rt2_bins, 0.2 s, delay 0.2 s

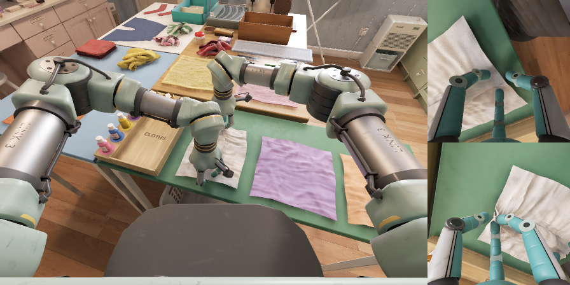R 591 -32 42, 7 -2 -100, -95 30 -7, 13, tips 0 -26 147, 10 0 145, -5 -5 146. L 387 26 17, -6 3 -100, -95 29 7, 36, tips 0 23 147, 22 -13 147, -27 -13 148. Base. Head 0 52. Camera 102 1 553, 62 0 -79, 0 -100 0

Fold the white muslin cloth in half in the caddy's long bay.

0 128 128 128 128 128 128 227 128 128 128 128 128 128 128 128 128 129 127 128 128 128 128 210 128 125 128 126 129 128 128 128 128 128 128 128 128 128
